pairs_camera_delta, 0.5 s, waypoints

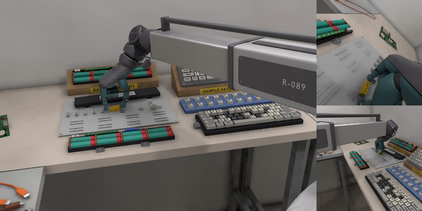R -142 -2 1095, 4 89 45, -95 17 -26, 21, tips 15 20 122, 15 75 123, 6 36 87, -8 31 78, -18 32 70. Base. Camera 494, -4 -89 -44

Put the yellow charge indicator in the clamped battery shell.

position x=+0 y=+0 z=+0 rotation rx=+0.1 ry=+0.0 rz=+0.1 grip=-21 thumb thumb_x=+1 thumb_y=+14 thumb_z=-2 index index_x=+1 index_y=-13 index_z=-1 middle middle_x=+0 middle_y=-1 middle_z=-3 ring ring_x=+0 ring_y=-1 ring_z=-3 little little_x=+1 little_y=+0 little_z=-2 | base forward=+0 left=+0 turn_left=+0.0
